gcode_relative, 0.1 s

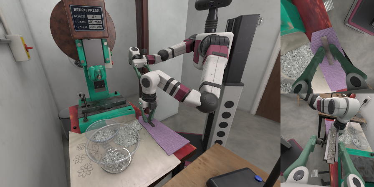R 412 221 201, -49 70 -52, 82 57 -1, 60. L 377 381 19, 6 -9 -99, -79 -61 0, 14. Camera 291 914 393, 20 -89 -40, -98 -21 -4

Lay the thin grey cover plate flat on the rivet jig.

T1 G91 G1 X0.0 Y0.0 Z0.0 A0.0 B0.0 C0.0 S46.8
T2 G91 G1 X0.0 Y0.0 Z0.0 A0.0 B0.0 C0.0 S9.1
